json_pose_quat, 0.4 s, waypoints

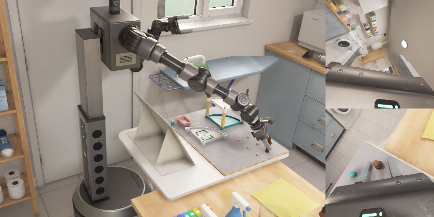R 610 -784 954, 44 -42 -79, -70 -72 -1, 44. L 522 -29 1398, 76 -62 20, -46 -29 84, 110. Base. Camera -622 -1909 2010, 41 77 -48, 89 -44 4
{"right": {"position": [0.610, -0.784, 0.954], "rotation": [0.119, 0.876, -0.357, 0.302], "gripper": 0.044}, "left": {"position": [0.522, -0.029, 1.398], "rotation": [0.586, 0.622, 0.108, 0.507], "gripper": 0.110}, "base": [0.000, 0.000, 0.000]}

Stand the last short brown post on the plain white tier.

{"right": {"position": [0.611, -0.784, 0.954], "rotation": [0.122, 0.876, -0.356, 0.300], "gripper": 0.004}, "left": {"position": [0.521, -0.029, 1.398]}}
